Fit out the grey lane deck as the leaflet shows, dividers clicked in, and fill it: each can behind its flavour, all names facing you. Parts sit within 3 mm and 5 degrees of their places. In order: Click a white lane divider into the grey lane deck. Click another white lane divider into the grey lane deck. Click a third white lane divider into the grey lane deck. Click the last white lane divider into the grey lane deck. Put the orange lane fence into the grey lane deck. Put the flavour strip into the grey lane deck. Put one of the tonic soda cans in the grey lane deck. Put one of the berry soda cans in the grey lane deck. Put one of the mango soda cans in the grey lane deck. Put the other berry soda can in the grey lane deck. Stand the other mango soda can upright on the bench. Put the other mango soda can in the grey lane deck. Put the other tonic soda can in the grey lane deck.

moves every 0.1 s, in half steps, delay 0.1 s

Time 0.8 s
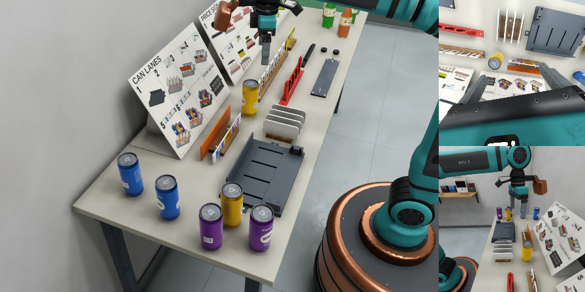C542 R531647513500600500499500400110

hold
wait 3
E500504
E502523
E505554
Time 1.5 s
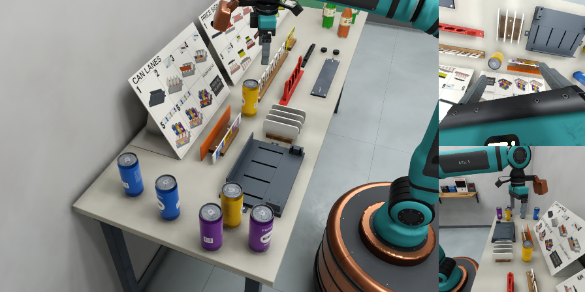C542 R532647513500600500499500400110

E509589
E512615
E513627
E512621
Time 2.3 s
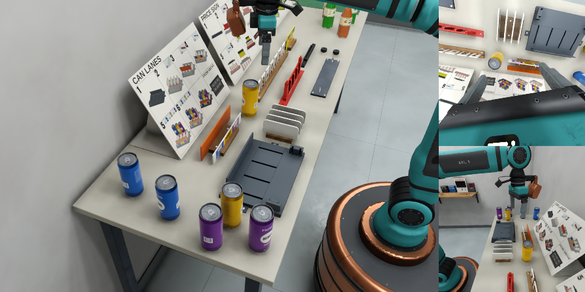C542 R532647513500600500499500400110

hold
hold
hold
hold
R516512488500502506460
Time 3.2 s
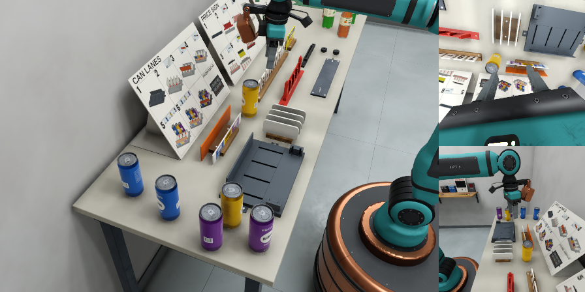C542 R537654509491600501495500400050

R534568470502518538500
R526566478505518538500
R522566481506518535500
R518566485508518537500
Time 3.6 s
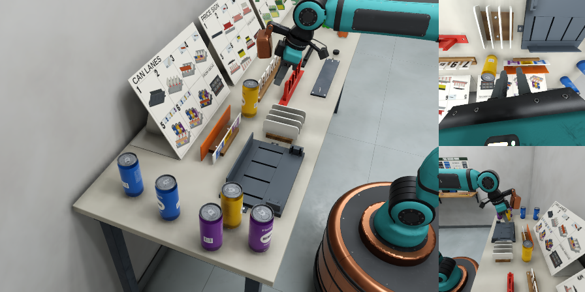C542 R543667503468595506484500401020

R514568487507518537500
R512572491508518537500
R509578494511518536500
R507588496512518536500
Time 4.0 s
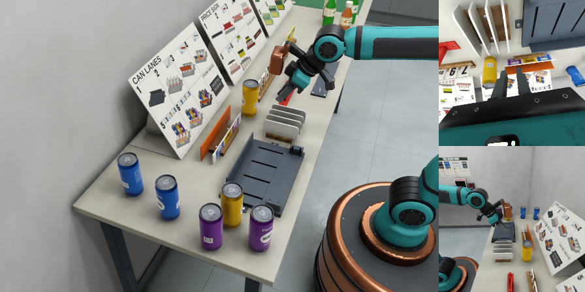C542 R545680501449585515472500404020

R504596499512518532500
R504598499508512525500
R502592499506508517500
R502576499
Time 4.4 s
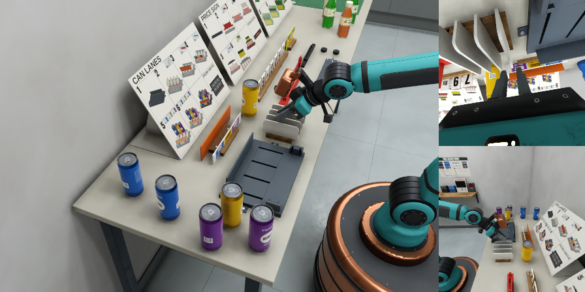C542 R546698501436572526462500407020

R502560499
R501542502
R501524502
R502510499
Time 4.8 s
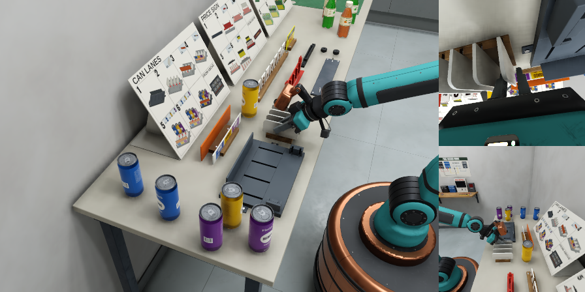C542 R546710501435570527461500408020

hold
hold
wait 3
R503496501
hold
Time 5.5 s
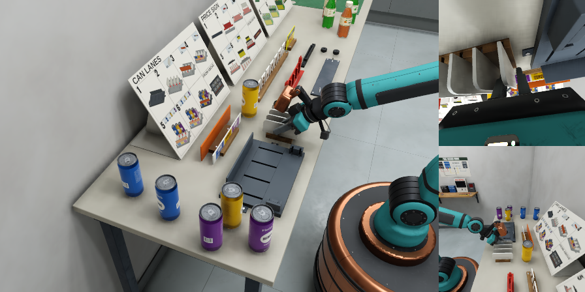C542 R546710501435571527461500408020

hold
hold
R502498499501500502480
hold
hold
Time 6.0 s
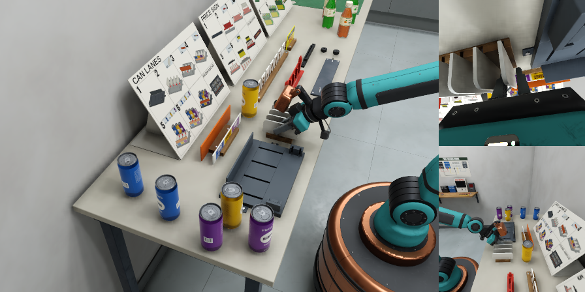C542 R546710501434570528461500408008

hold
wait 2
R502472499
R500444494
R489422470
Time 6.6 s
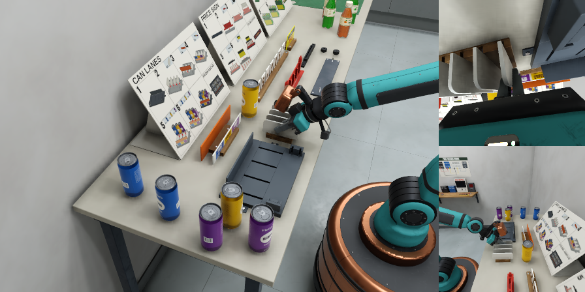C542 R546709501434570528461500408005

R478422442
R465436417
R459452402
R453468394
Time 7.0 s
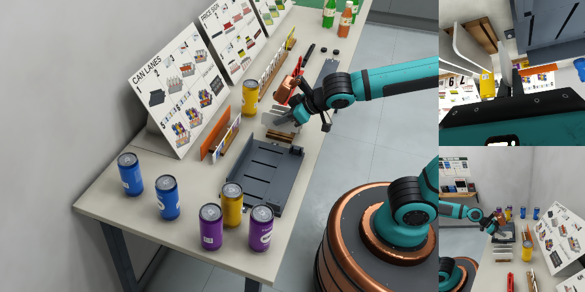C542 R542696492434570528461501408005

R453478390
R452486388
R452488388
R452492388
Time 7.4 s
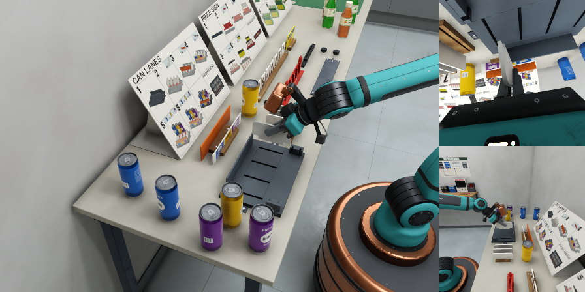C542 R533691472434570528461501408005

R452494388
R452500388
R453510390
R459532402
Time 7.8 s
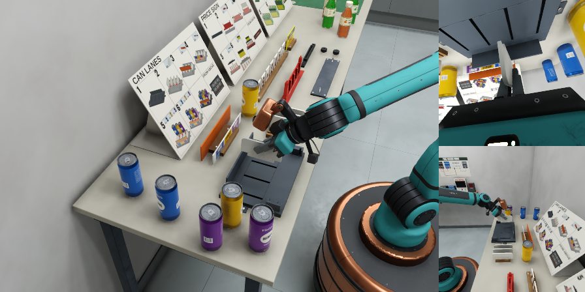C542 R524690451434570528461501408005

R466554421
R480566452
R493566479
R501552497
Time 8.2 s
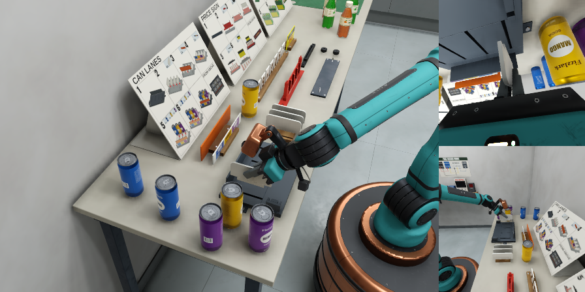C542 R517698435434570528461501408005

R503534501
R503516501
hold
hold
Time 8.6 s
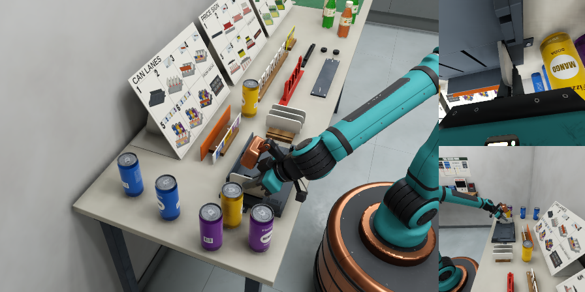C542 R517706435434570528461500408005

hold
R501498502
R501500502
R501504502
R501508502
R500508500
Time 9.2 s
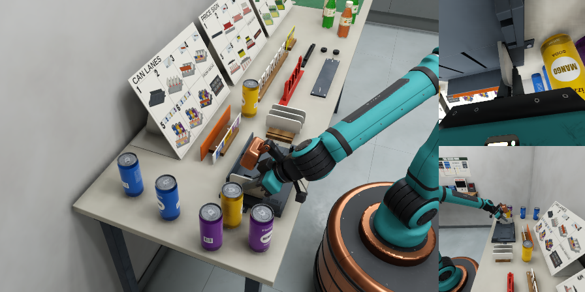C542 R517707435434570528461500408005

R502508499
R502510499
R503510501
R503510501
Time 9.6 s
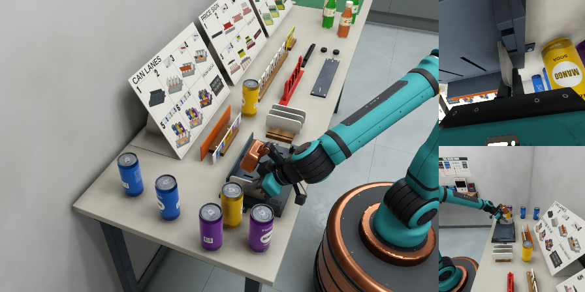C542 R517709435434570528461500408005

R503508501
R503512501
R503516501
hold
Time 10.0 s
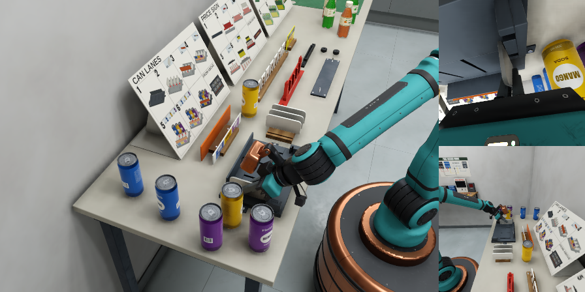C542 R517710435434570528461500408005

hold
R503512501
R503508501
R503502501
R503498501
R503496501
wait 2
R503494501500500500516
hold
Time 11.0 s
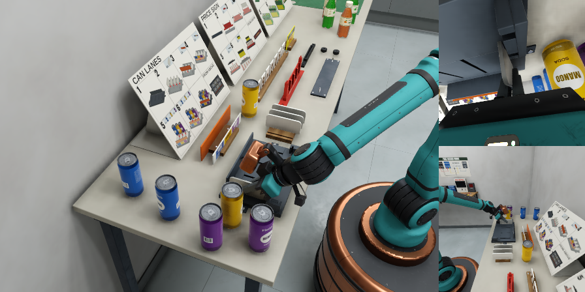C542 R517710435434570528461500408005

hold
R502498499
hold
hold
hold
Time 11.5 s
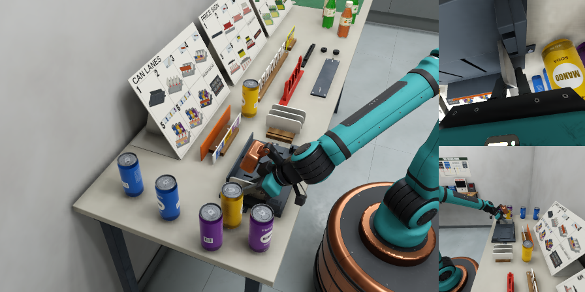C542 R517710435434570528461500408021

R501470502
R503438501
R504404505
R508392514
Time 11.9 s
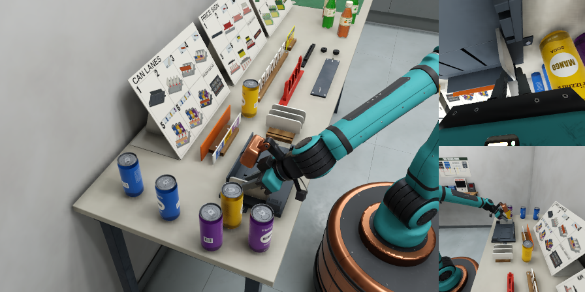C542 R517703435434570528461500408021

R522410547
R536444580
R548480605
R550500615
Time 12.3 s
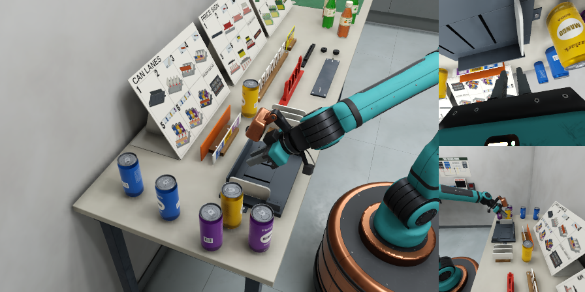C542 R521689445434570527462500408021

R551510617
R554512619
R553512617
R553512619
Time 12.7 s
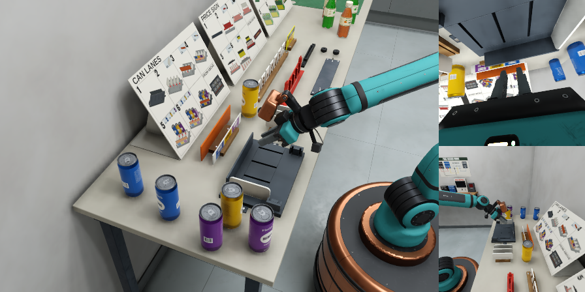C542 R531691467434570527462500408021

R553512617
R553512617
R552512615
R551512613
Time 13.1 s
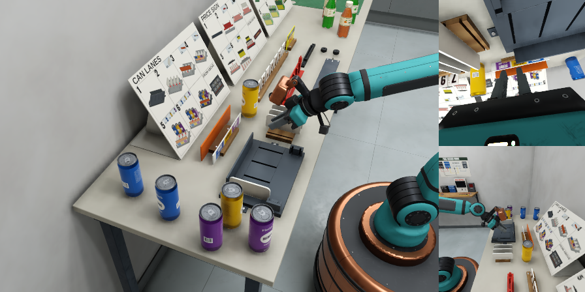C542 R540693489434570527462499408021

R546526602
R538544586
R525562555
R513570527
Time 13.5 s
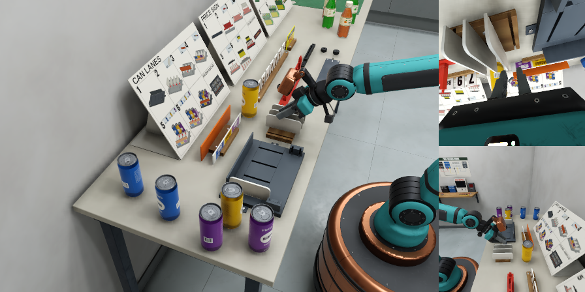C542 R548699507434570527462499408021

R505560507
R503544501
R502524499
hold
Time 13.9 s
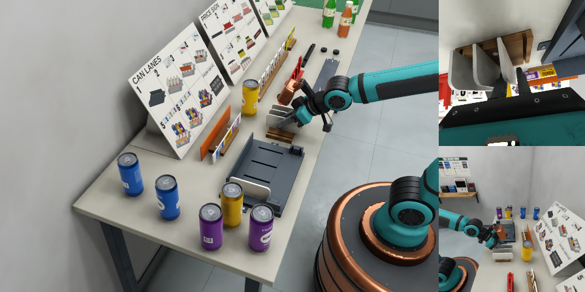C542 R549710508434570527461500408021

hold
hold
R500496500500500500480
hold
hold
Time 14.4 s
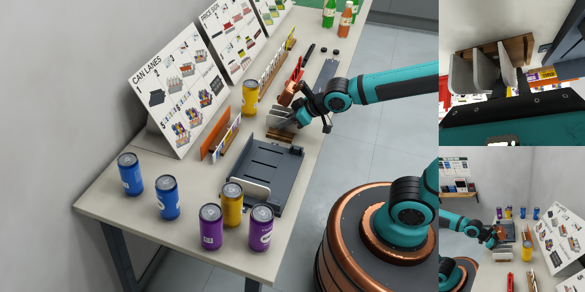C542 R549710508434570528461500408018

R503498501
hold
hold
R502472499
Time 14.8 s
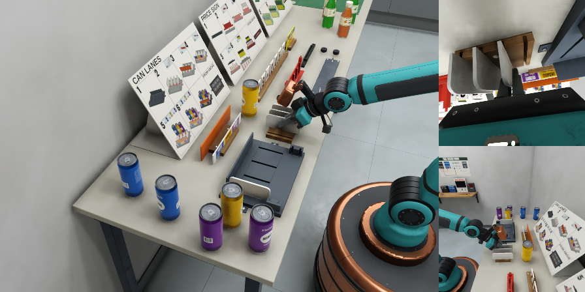C542 R549710508434570527461500408005

R499444492
R489422468
R475420439
R462434414
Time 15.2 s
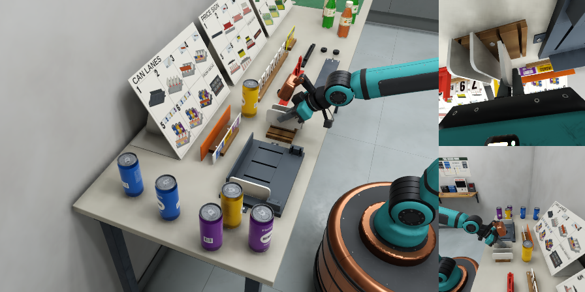C542 R548702506434570528461500408005

R455450399
R454468391
R452478388
R451484384
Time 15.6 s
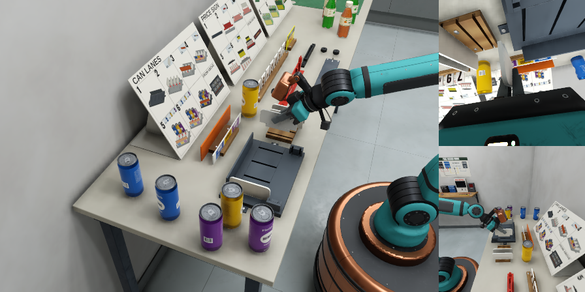C542 R540692489435570528461501408005

R449490385
R451496384
R452508388
R456528397
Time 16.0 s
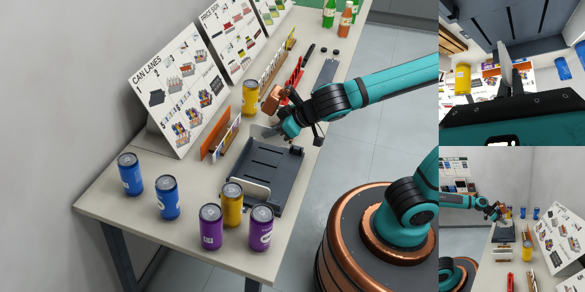C542 R531690468434570528461501408005

R463550413
R477566447
R492568475
R500556496
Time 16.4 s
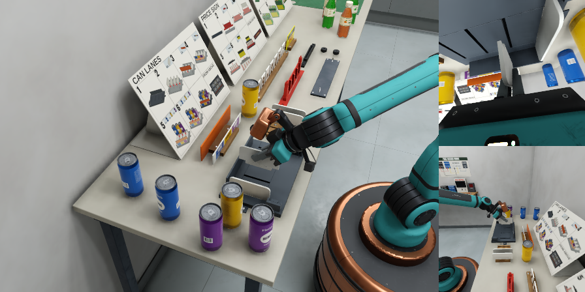C542 R523698451434570528461501408005

R502538499
R503520501499500498500
hold
hold
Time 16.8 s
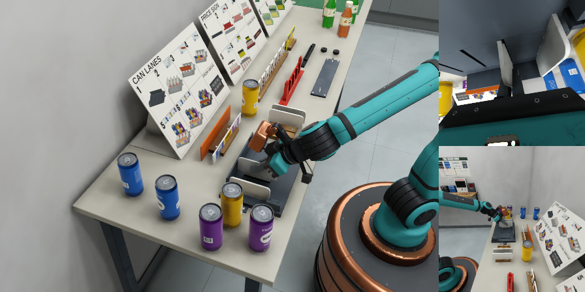C542 R523706450434570528461500408005

hold
hold
R500500500501500502500
R500504500
R502508499
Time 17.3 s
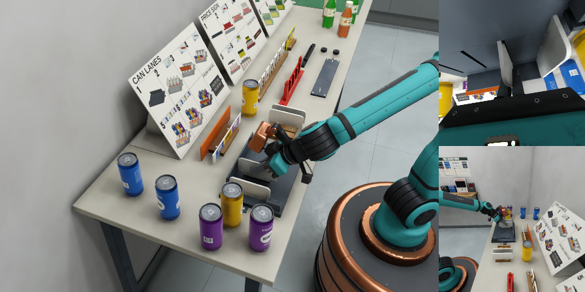C542 R523706451435570528461500408005

R503508501
R503508501
R503510501
R502510499
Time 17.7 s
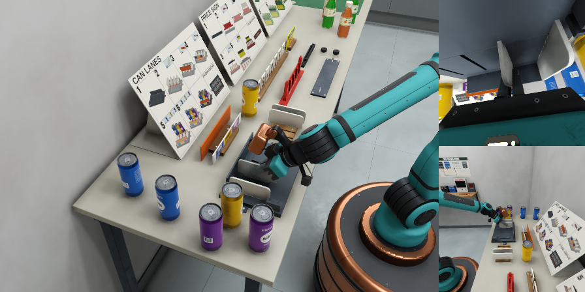C542 R523708451434570528461500408005

R502510499
R502508499
R503512501
R503516501
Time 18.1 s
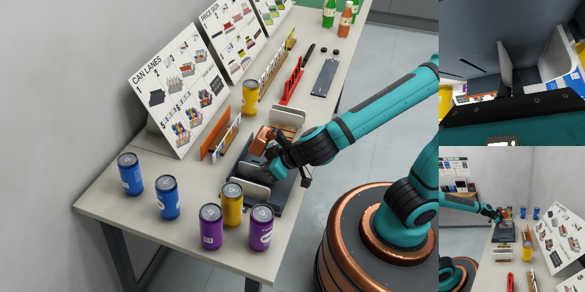C542 R523710450434570528461500408005

R503516501
hold
R503512501
R503508501
R503502501
R503498501
R503496501
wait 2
R503494501500500500516
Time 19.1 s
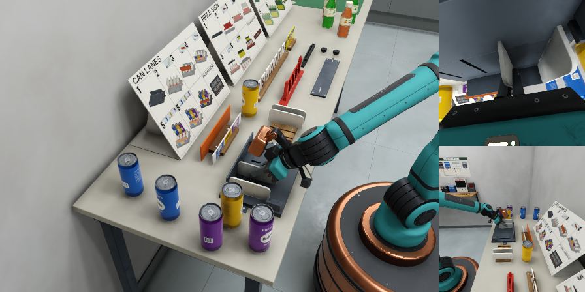C542 R523710450434570528461500408005

hold
R502496499
hold
hold
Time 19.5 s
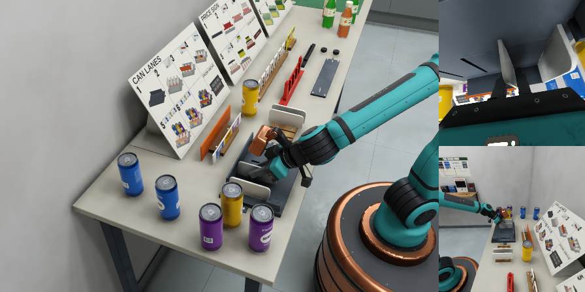C542 R523710451434570528461500408021

hold
R503472501
R501444502
R505410507
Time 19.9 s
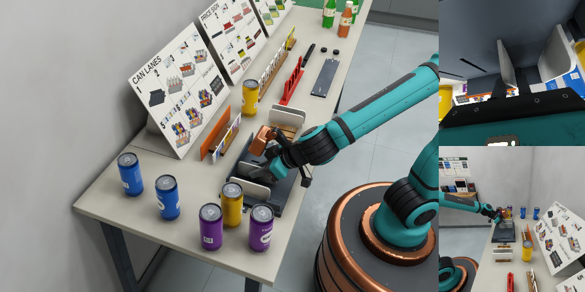C542 R523709450434570528461500408021

R510396518
R520398543
R531416569
R540442591
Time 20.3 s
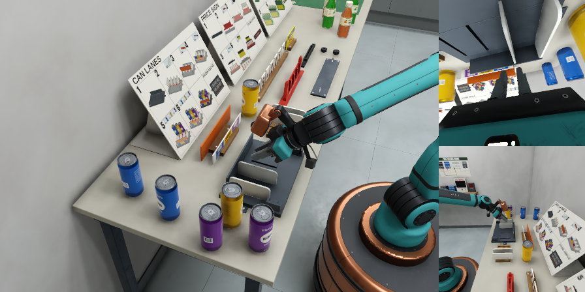C542 R525691454434570528461500408021

R548464604
R551482611
R551494613
R551504613
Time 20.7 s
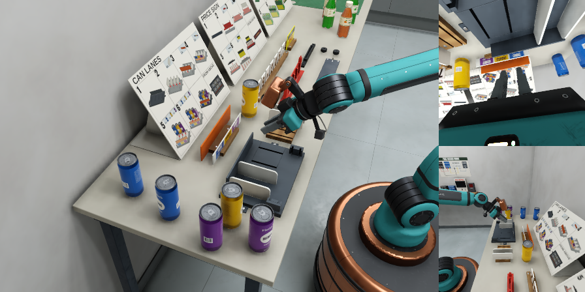C542 R533683472434570527462500408021

R550510611
R550516611
R550522611
R549534608501502497500
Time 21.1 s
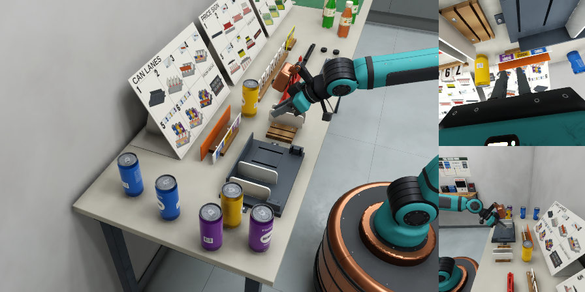C542 R542685493434570527462499408021

R546548602
R536568582
R526584558
R515586531
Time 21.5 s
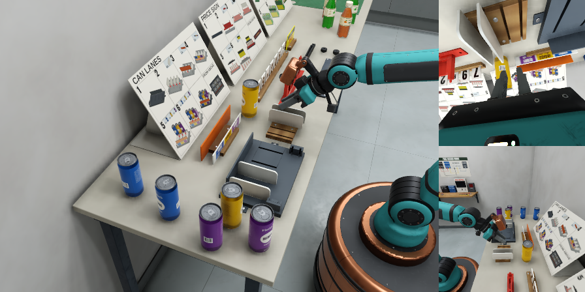C542 R550693512435571527462500408021

R507576512
R503556503500500500500
R503538501
hold
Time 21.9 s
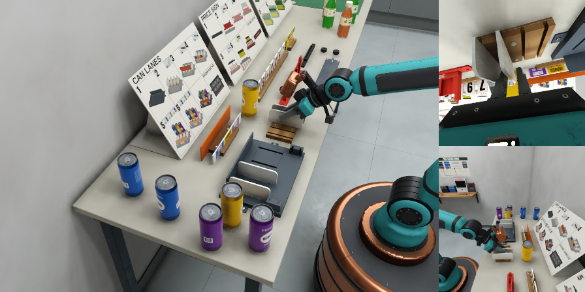C542 R552708516435571527461500408021

R502506499
hold
R502498499
hold
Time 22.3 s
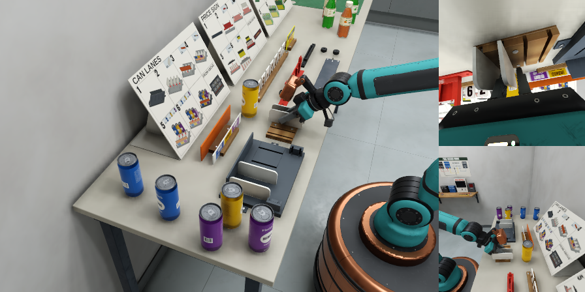C542 R552711516435571527461500408021

R502496499500500500480
hold
hold
hold
hold
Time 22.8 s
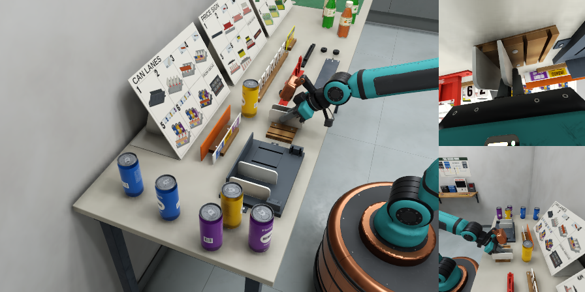C542 R552710516435571527461500408005

hold
R501472497
R497446488
R485430459
R469436426
